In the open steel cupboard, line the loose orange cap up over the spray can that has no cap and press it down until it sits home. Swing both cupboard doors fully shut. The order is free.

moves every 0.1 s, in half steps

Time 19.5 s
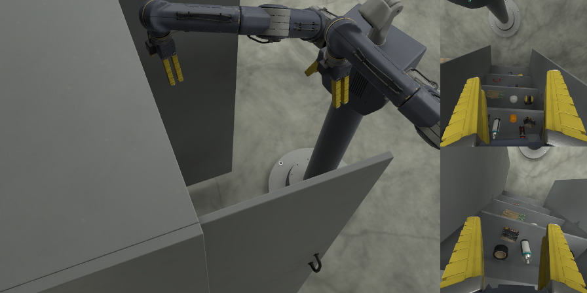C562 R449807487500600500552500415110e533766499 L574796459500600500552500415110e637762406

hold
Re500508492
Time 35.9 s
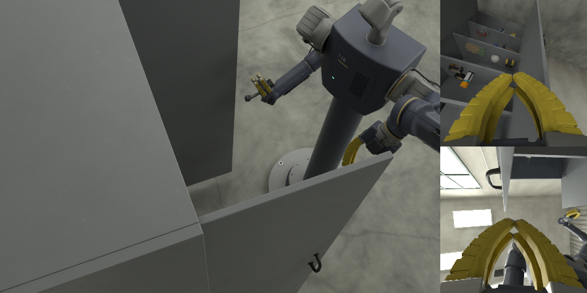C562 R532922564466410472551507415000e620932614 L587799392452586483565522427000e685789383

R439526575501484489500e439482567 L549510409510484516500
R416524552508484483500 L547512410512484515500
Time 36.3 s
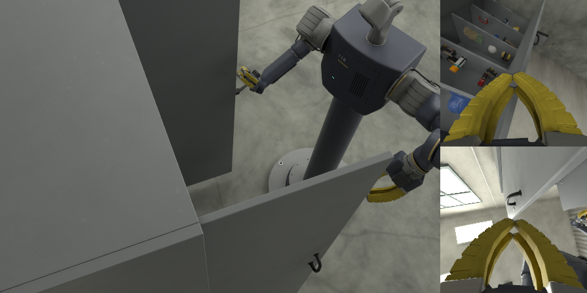C562 R514927573460417461562506422000e604928628 L597801372444582487570538439000e699801381

R392520496514486476500 L522520406521482517500
R394516488516488475500 L505524406521482519500
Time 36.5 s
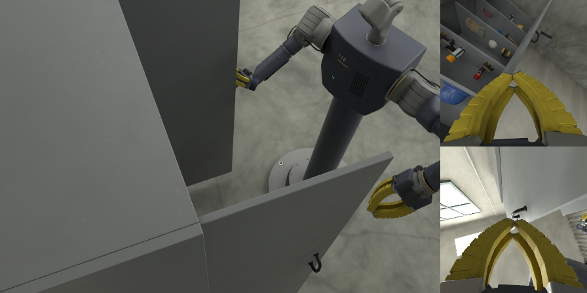C562 R503929573455423455567505426000e594927632 L599803361439579489571548447000e703807380

R394516480519490477500 L483530409519484524500
R394516473519490477500 L464534414517484527500
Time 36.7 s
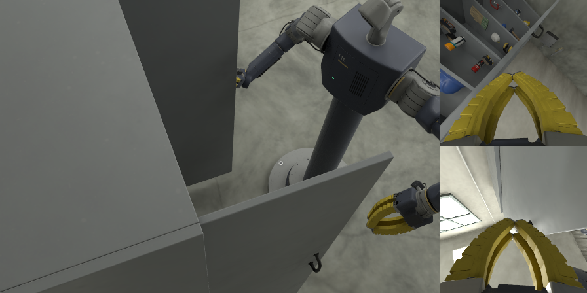C562 R491930570452430448570505429000e585925635 L596807351433573491568558455000e703812379

R396514464521490476500 L445534423517486527500
R400514457521490478500 L432534435516488529500
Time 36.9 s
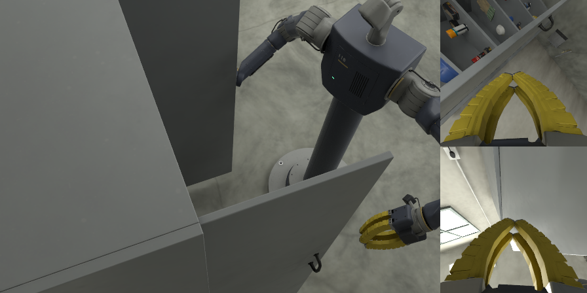C562 R483931567449436443573504431000e576923637 L592810345428569492566564461000e701816377

R414512454519492479500 L427532457511490528500
R429510450516494482500 L429528479508490525500
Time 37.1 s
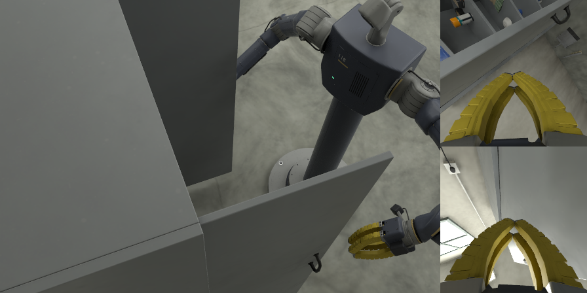C562 R471933561447445436576503435000e567921638 L582814339421560493559574468000e698821375

R454508450513496486500 L442518508506494517500
R476504454508496492500 L461508526502498510500
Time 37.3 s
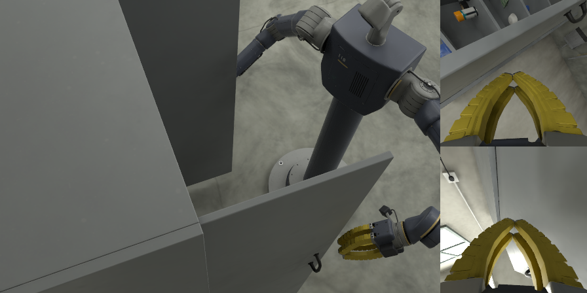C562 R467934555446450433577503436000e562921637 L577816340418556492556578471000e696823374

R493502473505498495500 L481500523
R498502490
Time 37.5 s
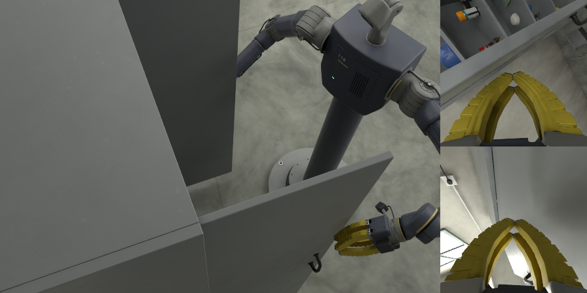C562 R467934553445451432577502436000e561921636 L575816342417555492555578471000e695824374

hold
hold
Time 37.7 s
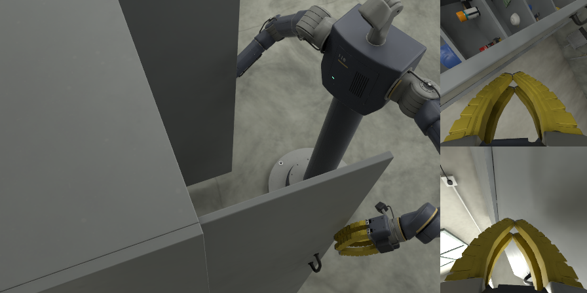C562 R467934553445452432577502436000e561921637 L575816342417555492555578471000e695824374

R504490491 L492500518
R511482477499500502500 L485500537
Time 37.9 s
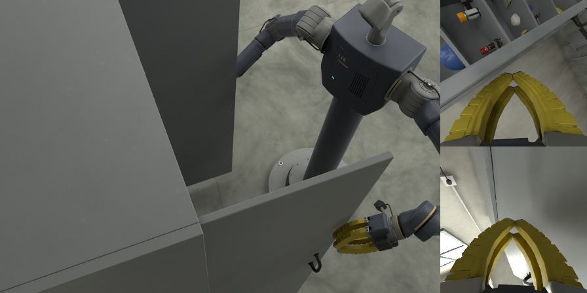C562 R467932551445451432577503436000e561921637 L574816345417555492555578471000e695824374

R515484469 L479500549496502501500
R516488465500500502500 L475500556492504500500
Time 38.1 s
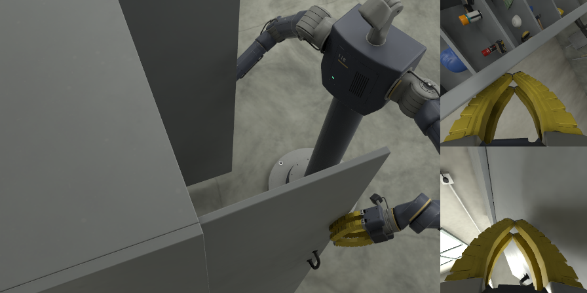C562 R469931548446451432577503436000e562922636 L572816350417555492555578469000e695824374

R516492459502500501500 L466500569487508499500e489488499
R516496450502500501500 L458500577485510500500e479484497
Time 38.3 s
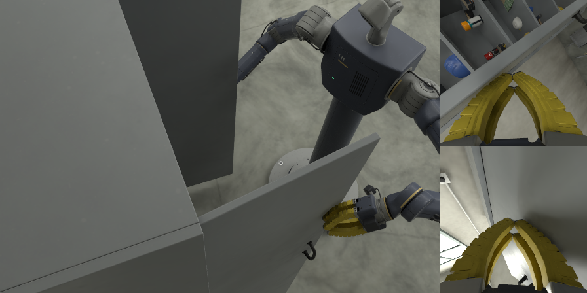C562 R471930543446451432577504436000e564924634 L567816358417555491554576463000e694823374

R517496438504500501500 L448500581484510500500e468484496
R517500430506500500500 L441502583481512499500
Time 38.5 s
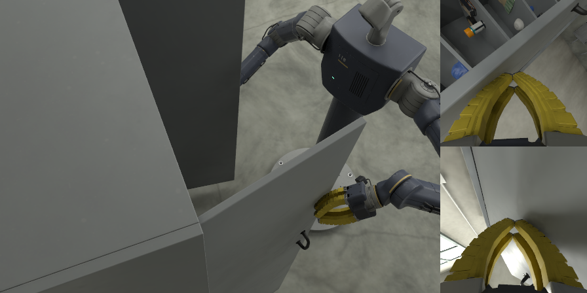C562 R473930536446452431577506436000e564926631 L562816367417554491552573456000e690821373

R514500424507500502500 L434502583481512499500
R509500421507502502500 L431498577482512501500
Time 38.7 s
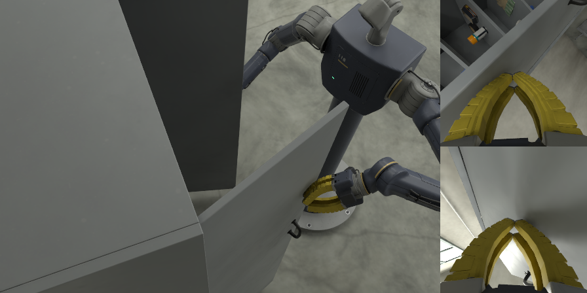C562 R474930528446453430576508436000e565929627 L554816376416554491551569449000e684819372

R504500418507500502500 L427498572484512500500
R498500418506500500500 L422500567483510498500
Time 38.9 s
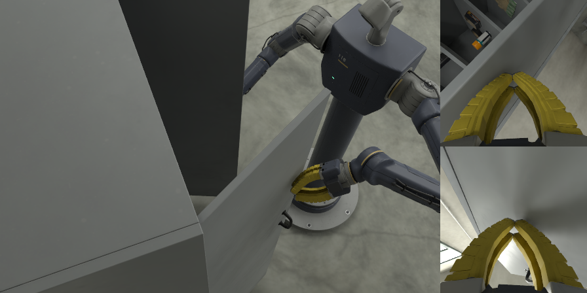C562 R474930521446454429576510436000e564933621 L548816382416554491549567444000e676816372

R492500420506500500500 L417502562481510499500
R488502420507500502500 L413500557482510501500
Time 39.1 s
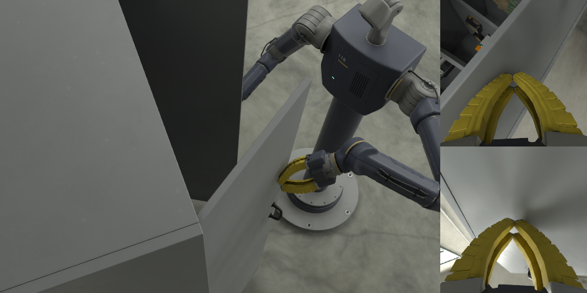C562 R474930512446455429576511436000e563936615 L539816389416554490547562437000e667814372

R482502422507500502500 L409500550482510501500
R476502423506502500500 L406500544481512499500
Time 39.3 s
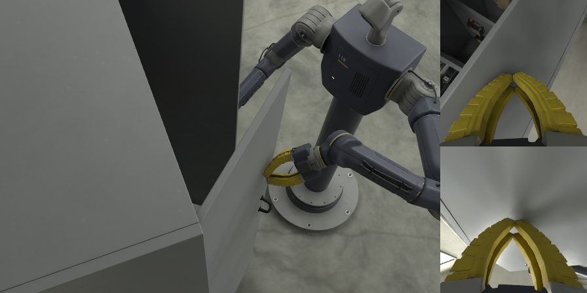C562 R471930501446456428575514436000e560938609 L526816396416553490544556430000e656811373

R473500424508502500500 L405500539481512499500
R469500425509500502500 L403500531479512499500
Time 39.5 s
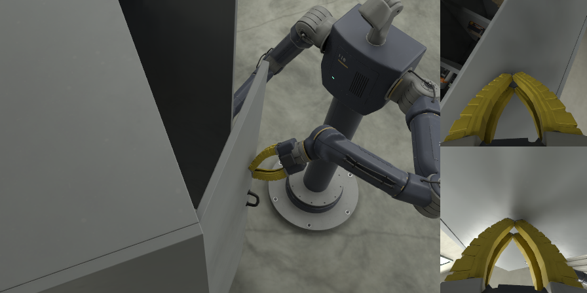C562 R468930493446458427575516436000e557941601 L516816399416553490541550424000e646809376

R461500427507500502500 L401500525477512500500
R456500433506500500500 L399498517477512500500
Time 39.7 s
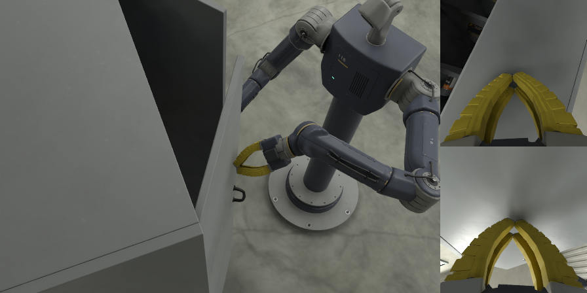C562 R463930485446459426575518436000e552941595 L505816402416553489538543418000e636807379

R454500440508500500500 L404500510480510501500
R453500446508500500500 L408500505482510501500
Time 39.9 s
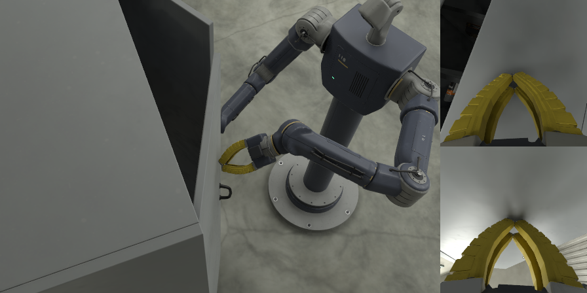C562 R458930478447461425574520436000e547941588 L494816403415552489534537413000e626806383

R457500453506500500500 L419500498484508500500
R459500459505500503500 L428500493485508500500
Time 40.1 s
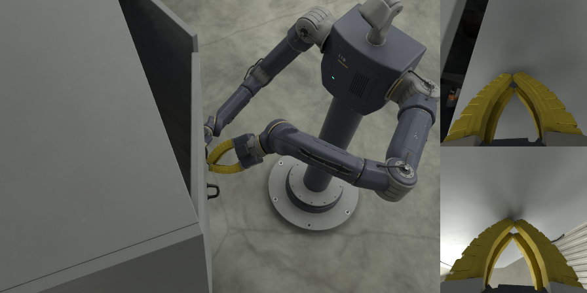C562 R454930473447462424574522437000e542941583 L485816403415552488531531410000e618805387

R463500466505502503500 L438500491488506501500
R464500472506502500500 L446500489488504501500
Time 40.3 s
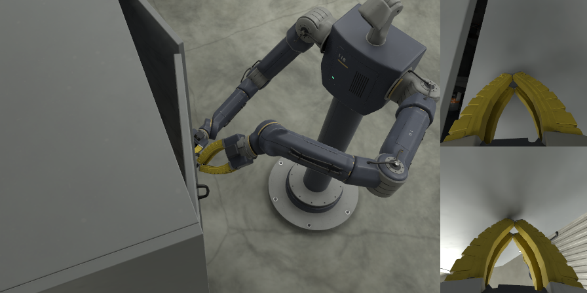C562 R450930469447463424574524437000e538940579 L479816402415552488529527408000e612805390

R469500477 L454500489490504501500
R472500480504500499500 L460500489492504500500
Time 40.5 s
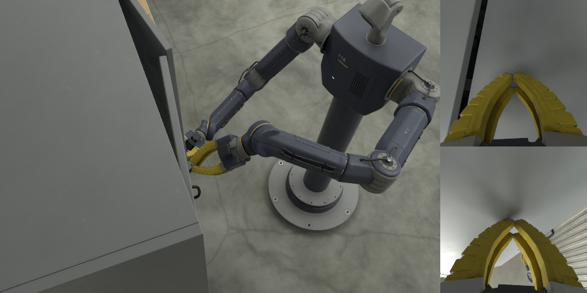C562 R446930467447464424574524437000e535938576 L474816401415552488528524407000e608805393

R477502483 L466500488492504500500
R478500487502500501500 L468498489492504502500
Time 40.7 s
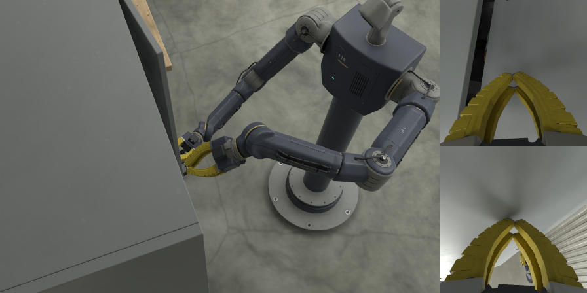C562 R444930465447464423574525437000e533937574 L470816400415551488526521406000e604806395

R481498490502500501500 L473500490494502501500
R483500490 L477500489494502500500
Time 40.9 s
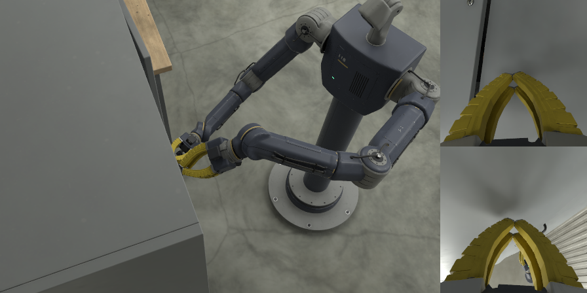C562 R442930464447465423573526437000e531936573 L467816399415551488525519405000e602806397

R483500490502500500500 L480500493494502500500
R483500492 L480500493496502501500
